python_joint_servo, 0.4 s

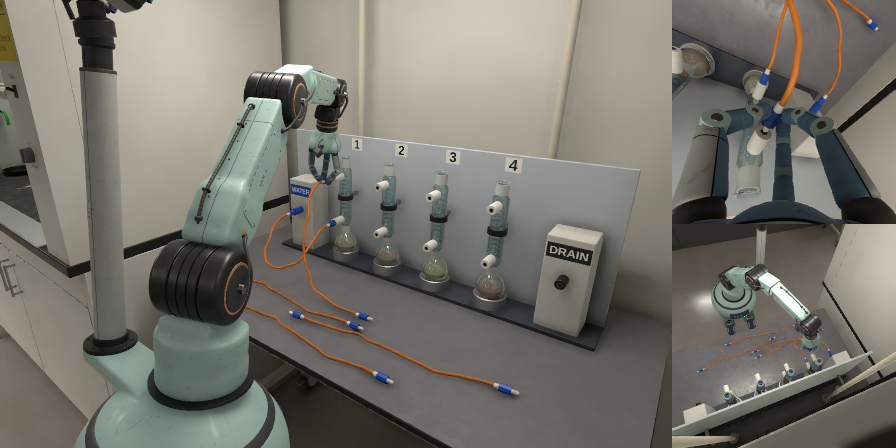R joints -23 35 55 6 73 -66, 580 284 300, 8 21 -97, 4 98 21, 6, tips 0 -24 145, 4 1 146, -5 2 147. Torso joints 264. Base. Camera -368 -545 629, 72 59 -35, 63 -77 -1
arm.servo_j([-0.401, 0.619, 0.951, 0.109, 1.277, -1.151])
arm.gripper.move(0.006)
arm.move_thumb(0.000, -0.024, 0.145)
arm.move_index(0.004, 0.001, 0.146)
arm.move_middle(-0.005, 0.002, 0.147)
torso.move(0.264)
base.move(0.000, 0.000, 0.000)

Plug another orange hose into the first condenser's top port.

arm.servo_j([-0.392, 0.658, 0.880, 0.115, 1.310, -1.166])
arm.gripper.move(0.045)
arm.move_thumb(0.000, 0.010, 0.125)
arm.move_index(-0.036, -0.021, 0.099)
arm.move_middle(0.036, -0.021, 0.097)
